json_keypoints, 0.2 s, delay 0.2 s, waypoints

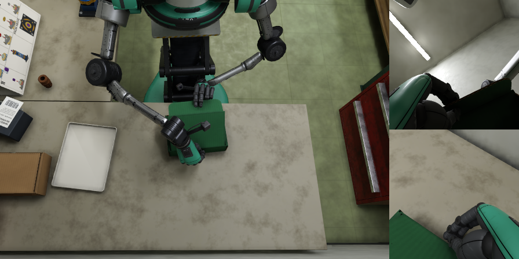R 548 18 61, -36 30 -88, 93 19 -32, 0, tips 19 53 119, 26 55 126, 8 49 125, -10 43 57, -22 41 51. L 405 20 155, 95 -16 25, 25 -4 -97, 0, tips 16 -48 121, 24 -60 125, 6 -61 124, -10 -42 56, -22 -42 51. Base. Camera 831 -54 1111, -33 5 -94, 7 100 3
{"right": {"points": [591.4, -18.0, 167.3, 538.7, 15.9, 64.5, 557.3, 19.7, 58.2], "thumb": [18.7, 53.3, 118.9], "index": [26.2, 55.1, 126.4], "middle": [8.3, 49.3, 125.1], "ring": [-9.9, 42.6, 56.9], "little": [-21.7, 41.4, 51.5]}, "left": {"points": [290.6, 39.3, 125.3, 407.6, 19.8, 145.7, 402.7, 20.6, 165.1], "thumb": [15.6, -48.3, 121.1], "index": [23.7, -60.1, 125.0], "middle": [6.1, -61.2, 123.7], "ring": [-10.5, -42.3, 56.2], "little": [-21.9, -41.6, 51.2]}, "base": [0.0, 0.0, 0.000]}

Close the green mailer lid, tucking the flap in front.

{"right": {"points": [588.5, -16.4, 166.0, 535.0, 17.3, 63.5, 553.5, 21.3, 57.1], "thumb": [19.3, 73.8, 107.7], "index": [19.8, 37.0, 118.0], "middle": [3.6, 34.4, 115.7], "ring": [-10.3, 42.6, 56.6], "little": [-21.3, 41.4, 51.6]}, "left": {"points": [292.6, 39.3, 124.6, 409.7, 19.8, 144.7, 404.8, 20.6, 164.0], "thumb": [19.5, -71.2, 108.1], "index": [21.4, -44.3, 118.8], "middle": [5.5, -48.5, 118.3], "ring": [-9.7, -41.8, 56.7], "little": [-21.3, -40.8, 51.8]}, "base": [0.2, 0.1, -0.001]}
